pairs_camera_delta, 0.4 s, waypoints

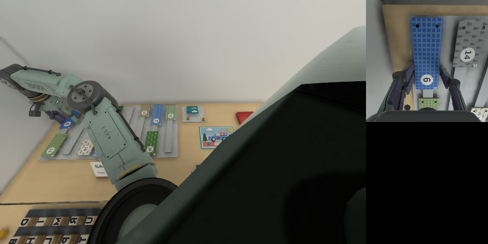R -598 -13 634, 0 60 80, 100 -2 1, 60. Base. Head -41 53. Camera 1326, 0 -60 -80

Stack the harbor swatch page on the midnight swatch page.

position x=+0 y=+0 z=+0 rotation rx=+0.1 ry=-0.6 rz=-0.7 grip=-12 | base forward=+0 left=+0 turn_left=+0.0 | head pan=+0.2 tilt=+0.0
